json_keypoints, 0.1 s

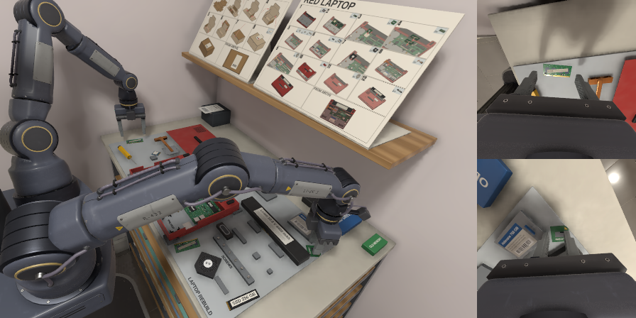R 640 -399 27, 2 2 -100, -57 -82 -3, 29. L 388 410 51, 0 0 -100, 98 -21 0, 77. Base. Camera 134 -632 620, 53 64 -55, 81 -58 10
{"right": {"points": [638.3, -402.0, 146.7, 654.5, -379.2, 27.4, 626.2, -419.7, 26.1]}, "left": {"points": [388.3, 409.8, 171.2, 435.6, 399.4, 51.2, 340.7, 419.6, 51.2]}, "base": [0.0, 0.0, 0.000]}

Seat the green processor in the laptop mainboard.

{"right": {"points": [635.9, -404.2, 135.3, 649.1, -385.1, 15.3, 622.6, -423.2, 15.2]}, "left": {"points": [388.8, 409.6, 171.2, 436.0, 399.2, 51.2, 341.1, 419.4, 51.3]}, "base": [-0.1, -0.1, 0.000]}
